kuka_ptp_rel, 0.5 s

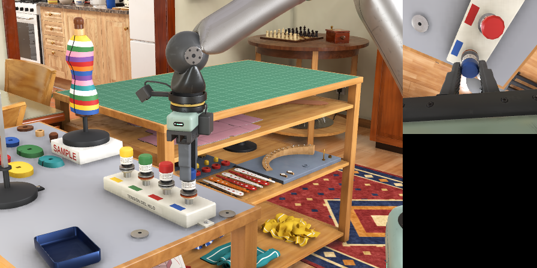R joints 20 28 47 102 -23 60 -146, 514 137 96, 0 0 -100, 2 -100 0, 28. Torso joints 392. Base. Camera 207 1084 465, 27 -92 -29, -96 -28 0

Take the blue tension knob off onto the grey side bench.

PTP_REL {A1 9.84, A2 7.68, A3 16.53, A4 -0.26, A5 -11.64, A6 5.24, A7 -23.78}
GRIP(0.0)
